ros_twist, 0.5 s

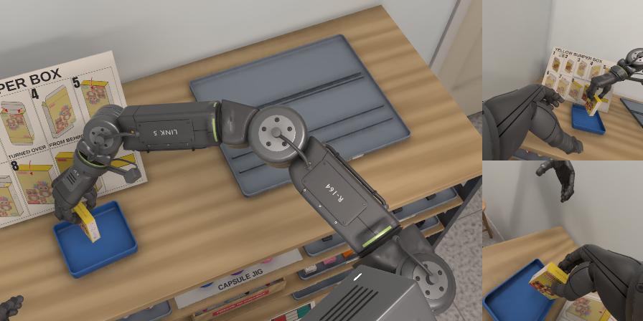R 637 -42 130, 0 0 -100, 26 97 0, 15, tips 13 24 105, 20 51 105, 6 52 105, -9 35 48, -18 34 44. L 532 156 192, -2 -81 -58, -100 3 -1, 72, tips 13 3 105, 18 -82 105, 3 -82 106, -10 -82 102, -23 -82 89. Base. Camera 109 235 1182, 29 -44 -85, -81 -59 3

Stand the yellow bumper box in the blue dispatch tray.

right_twist: {linear: {x: -0.007, y: -0.011, z: -0.098}, angular: {x: -0.02, y: 0.02, z: 0.00}}
right_gripper: {position: 0.001}
right_thumb: {thumb_x: 0.000, thumb_y: 0.000, thumb_z: 0.000}
right_index: {index_x: 0.000, index_y: 0.000, index_z: 0.000}
right_middle: {middle_x: 0.000, middle_y: 0.000, middle_z: 0.000}
right_ring: {ring_x: 0.000, ring_y: 0.000, ring_z: 0.000}
right_little: {little_x: 0.000, little_y: 0.000, little_z: 0.000}
left_twist: {linear: {x: 0.000, y: 0.000, z: 0.000}, angular: {x: 0.00, y: 0.00, z: 0.00}}
left_gripper: {position: 0.072}
left_thumb: {thumb_x: 0.000, thumb_y: 0.000, thumb_z: 0.000}
left_index: {index_x: 0.000, index_y: 0.000, index_z: 0.000}
left_middle: {middle_x: 0.000, middle_y: 0.000, middle_z: 0.000}
left_ring: {ring_x: 0.000, ring_y: 0.000, ring_z: 0.000}
left_little: {little_x: 0.000, little_y: 0.000, little_z: 0.000}
cmd_vel: {linear: {x: 0.000, y: 0.000}, angular: {z: 0.000}}
